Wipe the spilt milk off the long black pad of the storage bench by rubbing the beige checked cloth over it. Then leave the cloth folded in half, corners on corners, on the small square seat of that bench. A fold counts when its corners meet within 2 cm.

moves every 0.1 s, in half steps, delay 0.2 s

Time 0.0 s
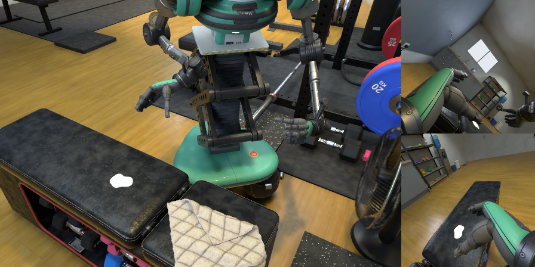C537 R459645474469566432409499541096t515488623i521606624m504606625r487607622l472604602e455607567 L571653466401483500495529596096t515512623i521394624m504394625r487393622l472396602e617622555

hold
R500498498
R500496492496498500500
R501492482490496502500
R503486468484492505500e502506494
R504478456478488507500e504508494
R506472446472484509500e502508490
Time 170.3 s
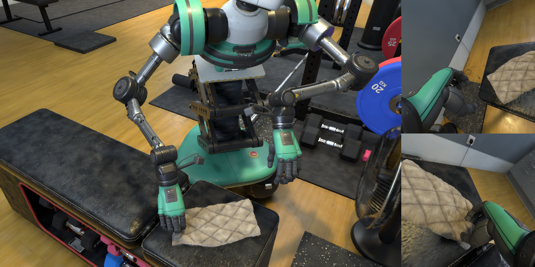C537 R483698401504599515517514402031t515524624i521571625m503570625r488570622l473571609e436636491 L556663415492600502482497598052t515487624i521420625m504420625r487419621l472417609e631610480

R484446499498498500500
R474446493496498498500m501500500
R455442486492500498500
R443436480490500498500
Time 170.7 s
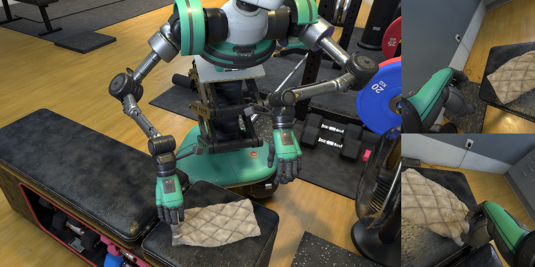C537 R481689401504599514518513402030t515524624i521570625m503570625r488570622l473571609e432631492 L556663415492600502482497598052t515487624i521420625m504420625r487419621l472417609e631610480

R439436478490500498500
R443440480492500498500
R457454486494500498500
R472470489496500498500
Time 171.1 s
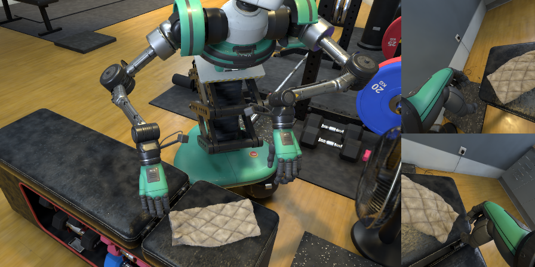C537 R468674396506600506518505402030t515524624i521570625m504570625r488570622l473571609e425623493 L556663415492600502482497598052t515487624i521420625m504420625r487419621l472417609e631610480

R486486495
hold
hold
R512510494498500500500
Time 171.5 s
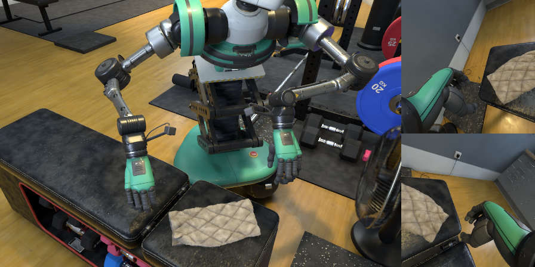C537 R464670394507600504518503402030t515524624i521570625m504570625r488570622l473571609e424620494 L556663415492600502482497598052t515487624i521420625m504420625r487419621l472417609e631610480

R527526487t500499500r500501500l500501500
R547546478496500500500
R561558472i500501500
R565566469494502500500l500501500
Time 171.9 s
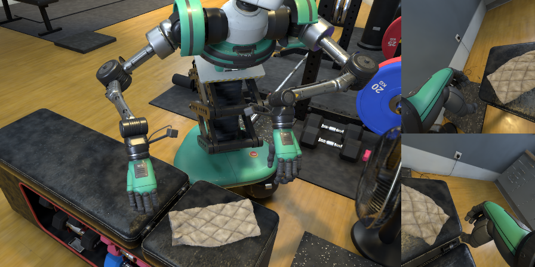C537 R470676392507600503518502402031t515524624i521570625m504570625r488570622l473572609e427625491 L556663415493600502482497598052t515487624i521420625m504420625r487419621l472417609e631610480

R557568474
R535570485
R516566491498500500500
R506552498
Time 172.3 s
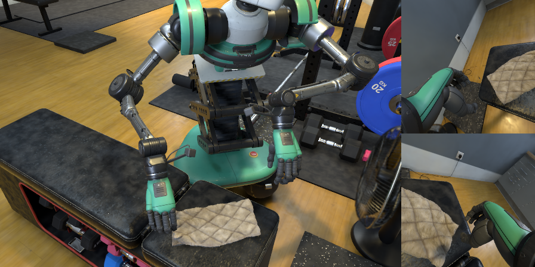C537 R481690386506600501518500402032t515524624i521571625m504570625r488570622l473573609e438635486 L556663415493600502482497598052t515487624i521420625m504420625r487419621l472417609e631610480

R502534500
R498524500
R498520500
R500512500
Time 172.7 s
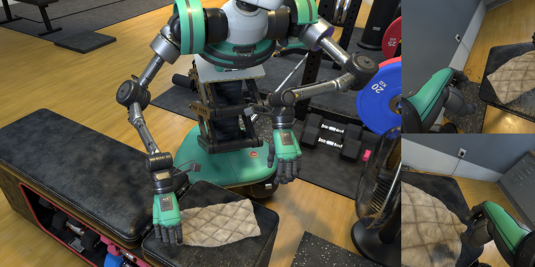C537 R482698386506600500518499402032t515524624i521571625m504570625r488570622l473573609e441638486 L556663415493600502482497598052t515487624i521420625m504420625r487419621l472417609e631610480

hold
hold
hold
hold
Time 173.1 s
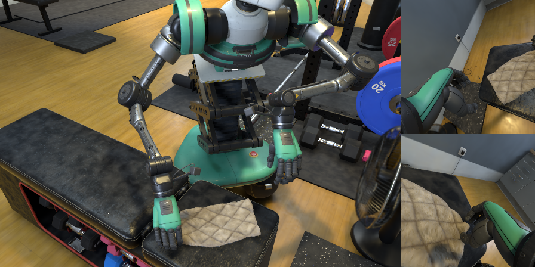C537 R482701386506600500518499402032t515523624i521571625m504570625r488570622l473573609e442638486 L556663415492600502482497598052t515487624i521420625m504420625r487419621l472417609e631610480

R504500504
R506502504t500503500i500497500m500497500r500496500l500498500
Rt500505500i500495500m500495500r500494500l500496500
Ri500495500m500495500l500496500
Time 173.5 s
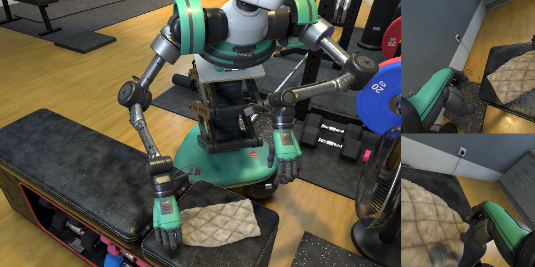C537 R482701386506600500518499402032t515524624i521570625m504570625r488570622l473573609e442639487 L556663415493600502482497598052t515487624i521420625m504420625r487419621l472417609e631610480

R500498502t500504500i500495500m500495500r500494500l500495500
Rt500504500i500495500m500495500r500494500l500495500
Rt500504500i500495500m500495500r500494500l500494500
Rt500504500i500494500m500495500r500494500l500494500
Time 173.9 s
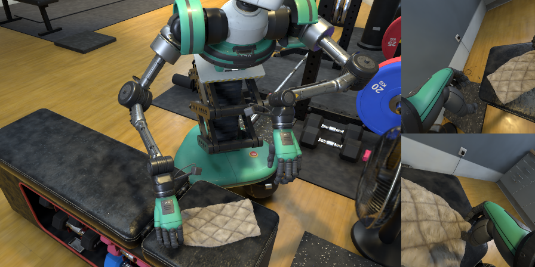C537 R483701387506600500518499402021t515529624i521564626m504564625r488563622l472568610e442639487 L556663415492600502482497598052t515487624i521420625m504420625r487419621l472417609e631610480

Rt500504500i500494500m500495500r500494500l500494500
Rt500504500i500494500m500495500r500494499l500494500
Rt500505500i500494500m500495500r500494499l500494500
Rt500505500i500494500m500495500r500494500l500494500
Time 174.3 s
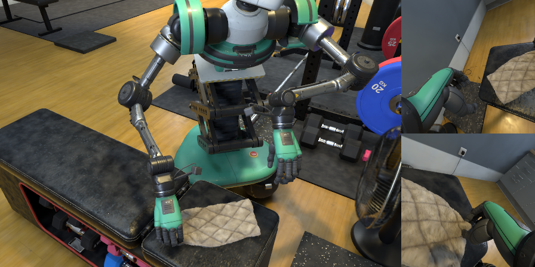C537 R483701387506600500518499402008t515533624i521557626m504557626r488555622l472559610e442639487 L556663415492600502482497598052t515487624i521420625m504420625r487419621l472417609e631610480

Rt500505500i500493499m500494500l500494500
Rt500506499i500492498m500494499r500496500l501494500
Rt500508499m500494499l501495499
Rt501513496i499492497m500497498
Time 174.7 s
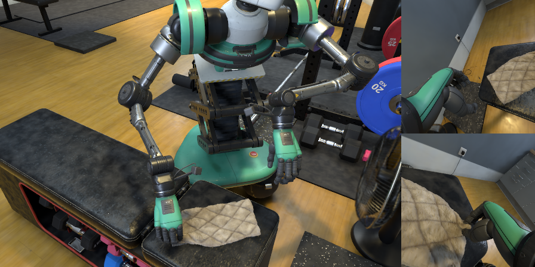C537 R483701387506600500518499402003t515535625i521553626m504552626r488549622l472553610e442639487 L556663415492600502482497598052t515487624i521420625m504420625r487419621l472417609e631610480

R500500500t503530488i498484493m500493496
Rt506544476i497475488m501488493
Rt507546473i496473486m501486493
Rm502487493
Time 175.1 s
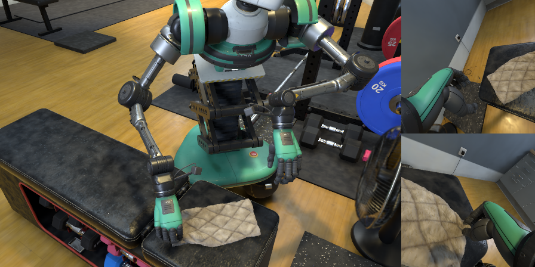C537 R483701387506600500518499402000t515537625i522552626m504550626r488547622l473549609e442639487 L556663415492600502482497598052t515487624i521420625m504420625r487419621l472417609e631610480

Ri496473486
R500498500t507546473m501487493
R500488502m502486492
R500476502i496472485
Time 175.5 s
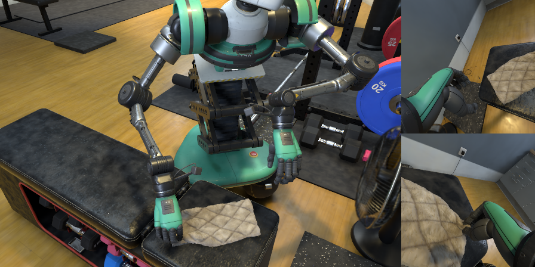C537 R483701386506600500518499402000t515538625i522551626m503550626r488547622l473549609e442639487 L556663415492600502482497598052t515487624i521420625m504420625r487419621l472417609e631610480

R498464504
R500462506
R500474504i496472485
hold
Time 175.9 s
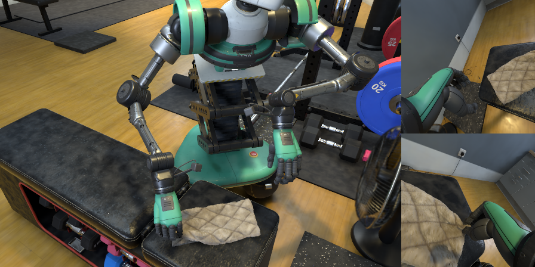C537 R482696387506600500517499402000t514538625i522552626m503549626r488547622l473549609e440637487 L556663415492600502482497598052t515487624i521420625m504420625r487419621l472417609e631610480

hold
hold
hold
hold
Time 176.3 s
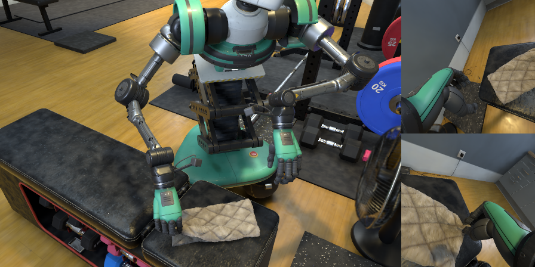C537 R482694387506600500518499402000t514538625i522552626m503549626r488547622l473549609e439637487 L556663415492600502482497598052t515487624i521420625m504420625r487419621l472417609e631610480

L490510494
L476524489502500500500
L459542480
L447556472502500500500
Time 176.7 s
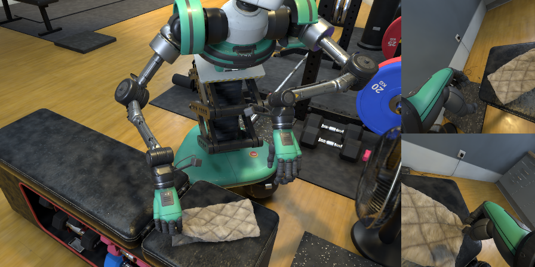C537 R482693387506600500518499402000t514538625i522552626m503549626r488547622l473549609e439637487 L554664415492600502482497598052t515487624i521420625m504420625r487419621l472417609e629612479

L439566468502500502500
L437568466502500502500e421522479
L443568470502500500500
L455568478
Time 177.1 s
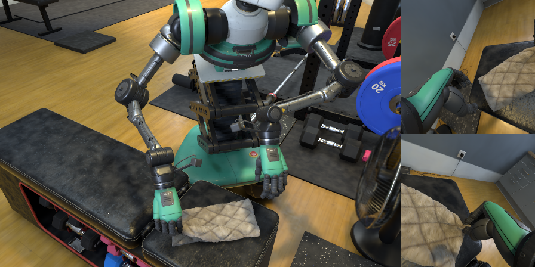C537 R482694387506600500518499402000t514538625i522552626m503549626r488547622l473549609e439637487 L543676409492600505482494598052t515487624i521420625m504420625r487419621l472417609e614617475

L473566487
L488562492
L498548498
L500534500
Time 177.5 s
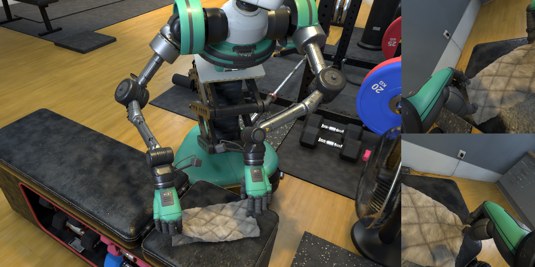C537 R482694387506600500518499402000t514538625i522552626m503549626r488547622l473549609e439637487 L535690405493600506483493598052t515487624i521420625m504420625r487419621l472417609e603622475

L500524500500500502500
L500518502
L500510500
hold
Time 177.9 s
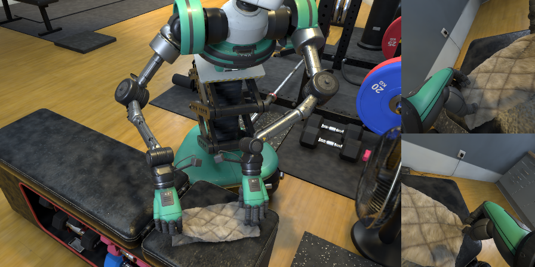C537 R482693387506600500518499402000t514538625i522552626m503549626r488547622l473549609e439637487 L535698405492599506483493598052t515487624i521420625m504420625r487419621l472417609e601624476

hold
hold
hold
hold
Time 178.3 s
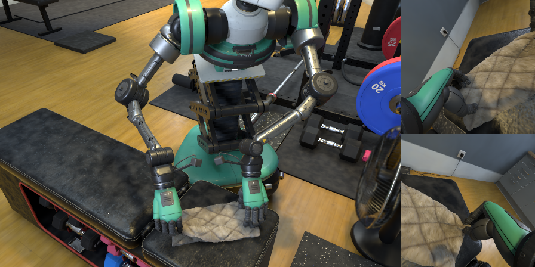C537 R482693387506600500518499402000t514538625i522552626m503549626r488547622l473549609e439637487 L535699405492599506483493598052t515487624i521420625m504420625r487419621l472417609e601625476

hold
L500502500
hold
L500502502
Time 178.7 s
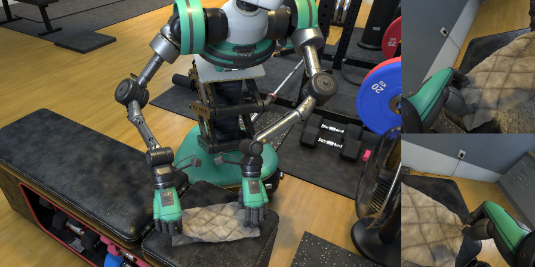C537 R482694387506600500518499402000t514538625i522552626m503549626r488547622l473549609e439637487 L535699405492599506483493598052t515487624i521420625m504420625r487419621l472417609e601625476

hold
L502502502
L502502504
L502502508
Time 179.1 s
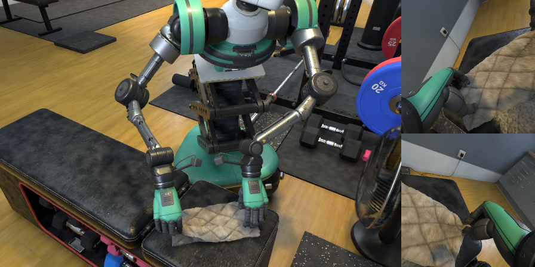C537 R482693387506600500518499402000t514538625i522552626m503549626r488547622l473549609e439637487 L535699405492599506483493598052t515487624i521420625m504420625r487419621l472417609e601625476

L502502510
L502502510
L502502510
L502502508
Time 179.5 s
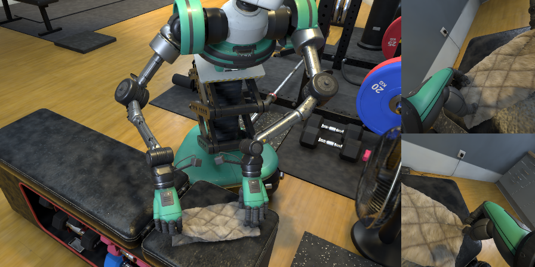C537 R482694387506600500518499402000t514538625i522552626m503549626r488547622l473549609e439637487 L535699406492599505483493598053t515487624i521419625m504418625r487419621l472417609e602625477

Lm500502501
Li500502500
hold
Lm500503500
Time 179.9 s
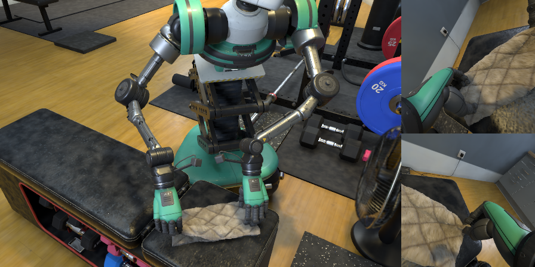C537 R482694387506600500518499402000t514538625i522552626m503549626r488547622l473549609e439637487 L535699407492600505483493598053t515486624i521419625m504418626r487419621l472417609e603626477

R500492506498500500500
R505478518494500498500 Lm499504499
R507466532488500496500
R510458542486498497500
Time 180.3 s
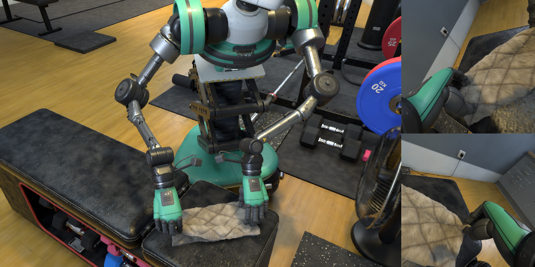C537 R483691389507600498517497402000t514538625i522552626m503549626r488547622l473549609e438636489 L535699407492600505483493598052t515486624i521420626m504419626r487419621l472417609e603625477

R510456546484500497500
R508462544480500497500
R501486536478500495500
R493518522474500493500
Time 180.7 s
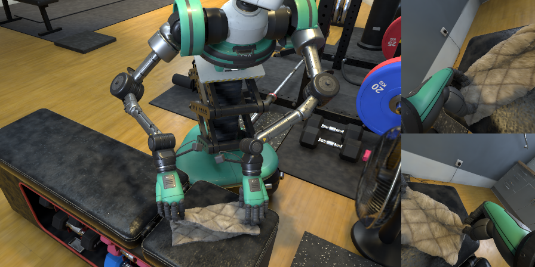C537 R485684396509599487517486403000t514539625i522552626m503549626r488547622l473549609e432634500 L535699407492600505483493598052t515486624i521420626m504420625r487419621l472417609e603626477

R486540509472500493500
R484546497474500495500 Li501501499m500502500
R485542487476500497500
R487538480478500497500
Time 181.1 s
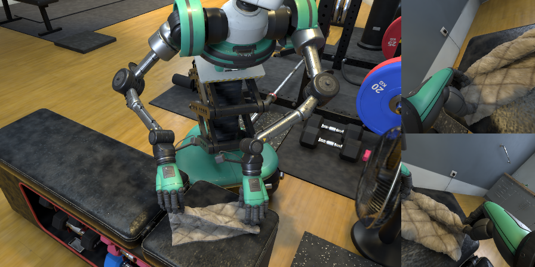C537 R483687399513594469517467407000t514539625i522552626m503549626r488547622l473549609e435639512 L535699407492600505483493598051t515486624i521420626m504420625r487419621l472417609e603626477

R489532478480500497500 Li500501500
R491526480484500497500 Lm501502500
R494518488490500498500
R498510496
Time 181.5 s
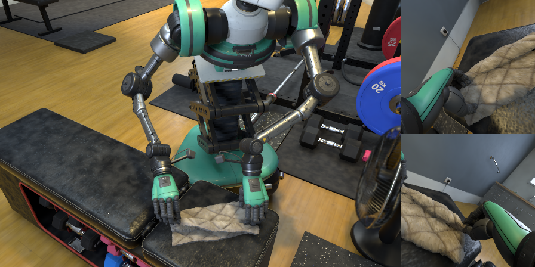C537 R481695395516588455516453413000t514539625i522552626m503550626r488547622l473549609e441644513 L535699407492600506483493598051t515486624i522420625m504420625r487419621l472417609e603626477

R500502498498500500500 Li499500500
Li499500501m500501500
hold
Li499499501
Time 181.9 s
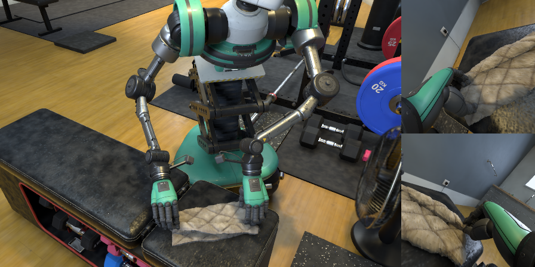C537 R480697394516586452516450415000t514539625i522552626m503550626r488547622l473549609e442645513 L536699407492600506483493598051t515486624i521421625m504420625r487419621l472417609e603626477

hold
hold
hold
R500480510506502502500 L500486500
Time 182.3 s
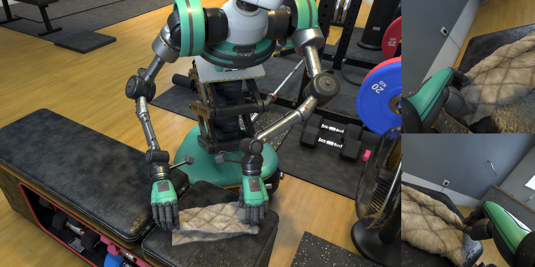C537 R480697394516586452516450415000t514539625i522552626m503550626r488547622l473549609e442645513 L536699407492600506483493598051t515486624i521420626m504420625r487419621l472417609e603626477

R503462518512502502500 L502472500
R503444528516500503500 L504456500i500499499
R502436538520500503500 L502446500m500499500
R494442552522500503500e438440508 L504444494498500500500
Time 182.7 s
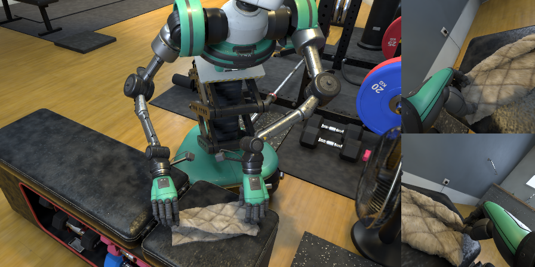C537 R480692396515589457515455412000t514539625i522552626m503550626r488547622l473549609e437641515 L536696407492599506483493598051t515486624i520420626m504421625r487419621l472417609e605624477

R487456567522500503500e441434518 L503450486498500498500i501500500
R477478579522498503500e451436536 L505458480496500498500
R467494583520498503500e462440550 L505464478
R463512584516500503500e474448555 L505474480496500500500
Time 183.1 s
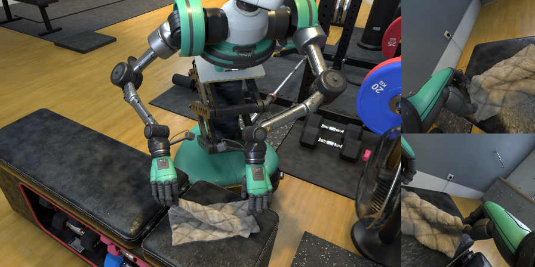C537 R477680411512595473516471406000t514539625i522552626m503549626r488547622l473549609e426629519 L537684404492600504483495598052t515486624i521419625m504420625r487419621l472417609e607620475

R465524577512500504500 L503478480
R465534569510500502500 L503484482
R466540561508500502500 L501490486
R466544557508500502500 L502496490
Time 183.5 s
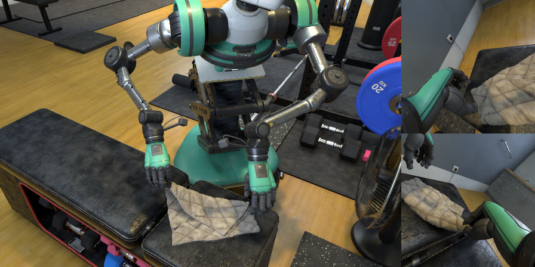C537 R470685427510598482517480403000t514539625i522552626m503549626r488547622l473549609e423619532 L538679400492600502482497598052t515486624i521419625m504420625r487419621l472417609e607618473

R468546555508500502500 L502496490
R474540545506500502500 L502496490
R481530535 L502496494
R489516518502500500500 L502498496
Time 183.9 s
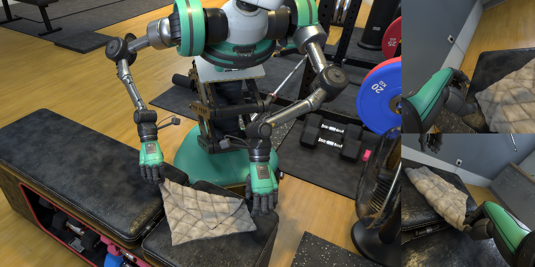C537 R464694439509599486517485403000t514539625i522552626m503549626r488547622l473549609e423615539 L538679398492600502483496598052t515486624i521419625m504420625r487419621l472417609e606618473

R496504506502500500500
hold
hold
hold
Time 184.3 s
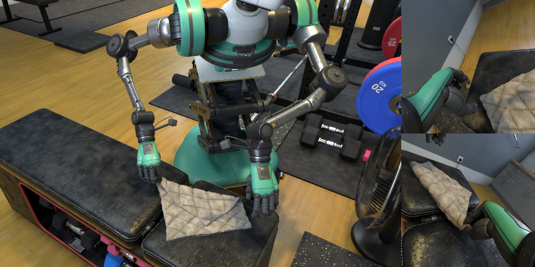C537 R462696441509599487517486402000t514539625i522552626m503549626r488547622l473549609e423614540 L538678397492600502483496598052t515486624i521419625m504420625r487419621l472417609e606617473

hold
R500508498
R502516494
R502516492
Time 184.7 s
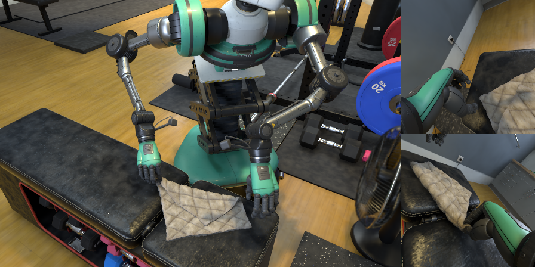C537 R462696441509599487517486402000t514539625i522552626m503549626r488547622l473549609e423615540 L538678397492600502483497598052t515486624i521419625m504420625r487419621l472417609e606617473

R502512494
R500506496t505532483i497482491m502494495r499505501l498505501
R500502500t502506496i499503499m501509499r500511501l498512501
Rt501487500i499514500m500517500r499521500l500520501
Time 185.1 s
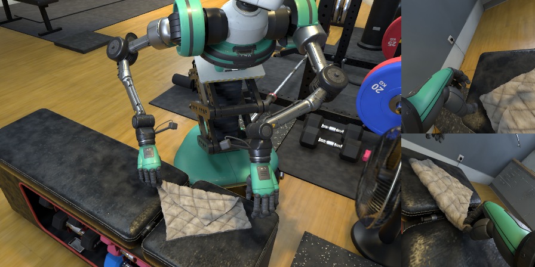C537 R463699440509599488517486402000t514539625i522552626m503549626r488547622l473549609e424617538 L538678397492600502483497598052t515486624i521419625m504420625r487419621l472417609e606618473

Rt500483500i499518500m501515499r500516500l500515500
Rt501481501i498516498m501515500r501511499
Rt500491500i499507499m501507500r501505500l501506499
Rt500498500i500501499m500503500
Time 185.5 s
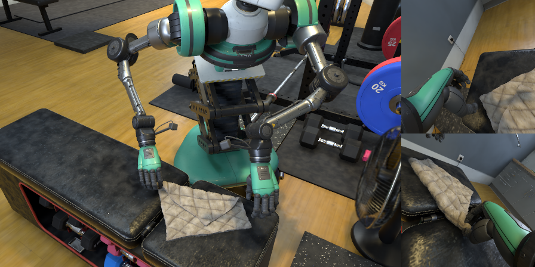C537 R463699440509599488517486402028t515525624i521569626m504567625r487567622l471568610e424617539 L538678397492600502482497598052t515486624i521419625m504420625r487419621l472417609e606618473

Rt500502500m500499500
Rl500501500
hold
hold
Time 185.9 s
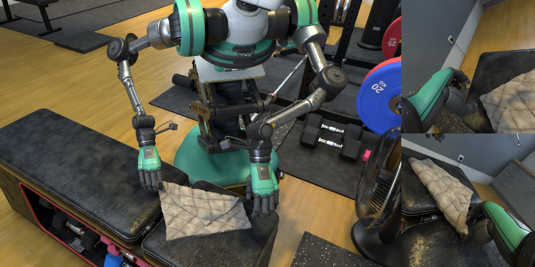C537 R463699440509599488517486402032t515524624i521570625m504570625r488570622l473572609e424617539 L538678397492600502482497598052t515486624i521419625m504420625r487419621l472417609e606618473

R500482498 L498500502
R502462494 L496502500
R505442486 L494502500
R509436474t500497500i500502500m500502500r500503500l500502500 L494504500e494496496
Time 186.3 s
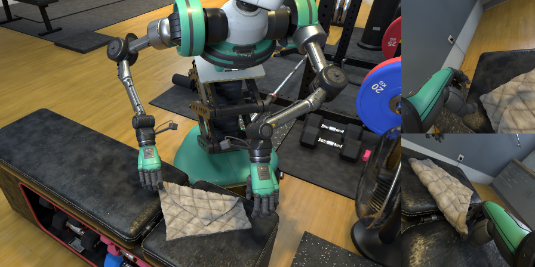C537 R463697440509599488517486402030t515524624i521570625m504570625r488570622l472572609e423615539 L538678397492600502483497598052t515486624i521419625m504420625r487419621l472417609e605618473

R520450449504500500500 L490506502498500500500e490496496
R531472427510500502500t500496500i500503500m500504500r500504500l500504500 L486508501i500501500e488500498
R538486408512500502500t500497500i500503500m500504500r500503500l500504500 L484512501
R540492402512500502500t500497500r500503500e486494358 L486514501t500499500r500501500l500501500
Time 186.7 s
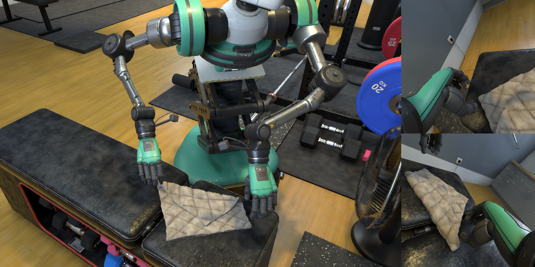C537 R467686429509599491517489402035t515522624i521572625m504572625r488573622l472574609e419614527 L536680397492600501483497598052t515486624i521420625m504420625r487419621l472417609e603617473

R534492409508502504500t500496500i500504500m500504500r500504500l500504500e499496376 L486510501500502498500
R525492419506502504500e523530415 L486508503
R527498423508502502500t500496500i500504500m500504500r500504500l500504500e544568440 L488510502
R535504421508500500500t500497500e558574438 L488516502
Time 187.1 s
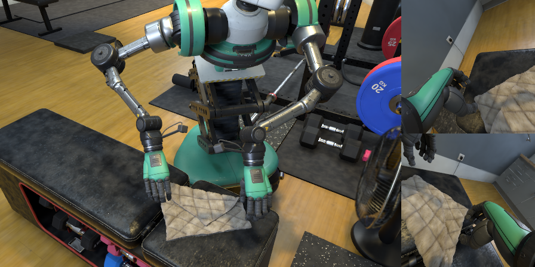C537 R473685412507600498516497401043t515518624i521576625m504576625r488576622l472578609e419616503 L533682397493600501483497599051t515486624i521420625m504420625r487420621l472418609e600618472

R535518423506500500500e559562436 L490530500
R527534435 L494542500498502500500
R518546453500500500500 L498548500
R513544469 L500542500
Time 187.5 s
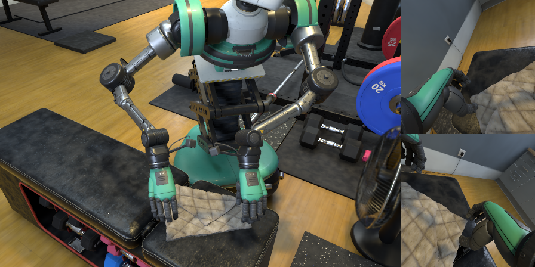C537 R480688397507600504516503401049t515515624i521578625m504579625r488579622l472581609e431629490 L531687398493600501483498599051t515486624i521420625m504420625r487420621l472418609e597620473

R507532482 L500530500
R502516492
R500502498
hold
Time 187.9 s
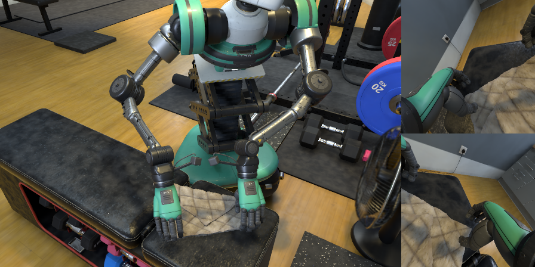C537 R482696391507600504516503401049t515515624i521579625m504579625r488580622l472581609e436634487 L531695398493600501484498599050t515486624i521420625m504420625r487420621l472418609e594623475

L502500500
R500504500 L500506500
R498518500 L500518502
R496528500 L500528502
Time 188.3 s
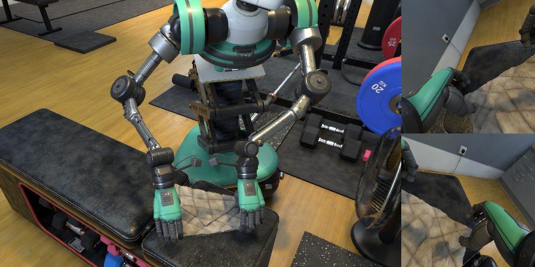C537 R482696391507600504516503401049t515515624i521579625m504579625r488580622l472581609e436634487 L531696398493600501484498599050t515486624i521420625m504420625r487420621l472418609e594623475

R496530500 L500528502
R496524500 L500522502
R500514500 L498514502
R500508500 L500510502
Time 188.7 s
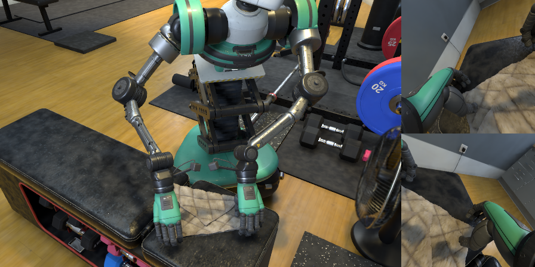C537 R481702391507600504516503401049t515515624i521579625m504579625r488580622l472581609e438635487 L531701398493600501484498599050t515486624i521420625m504420625r487420621l472418609e592625476

R500510500 L500508502
Lm500500501
Lt501501500
R500508502t500505501i500496501m500497501r500495500l500495500 Lt500496500i500504500m500504500r500504500l500505500
